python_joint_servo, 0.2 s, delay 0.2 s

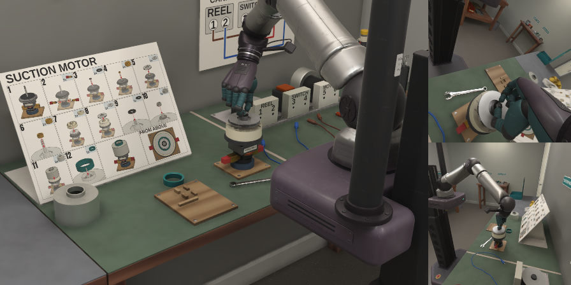R joints 14 66 -20 54 -142 -95 26, 569 -151 153, 0 0 -100, -46 89 0, 5, tips 19 33 106, 18 61 108, 6 44 72, -10 41 64, -22 40 58. Torso joints 787. Base. Camera -594 898 808, 70 -57 -43, -63 -78 2
arm.servo_j([0.250, 1.156, -0.344, 0.945, -2.477, -1.661, 0.462])
arm.gripper.move(0.005)
arm.move_thumb(0.019, 0.033, 0.106)
arm.move_index(0.018, 0.061, 0.108)
arm.move_middle(0.006, 0.044, 0.072)
arm.move_ring(-0.010, 0.041, 0.064)
arm.move_little(-0.022, 0.040, 0.058)
torso.move(0.787)
base.move(0.000, 0.000, 0.000)

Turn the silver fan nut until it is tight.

arm.gripper.move(0.002)
arm.move_thumb(0.008, 0.035, 0.106)
arm.move_index(0.029, 0.058, 0.108)
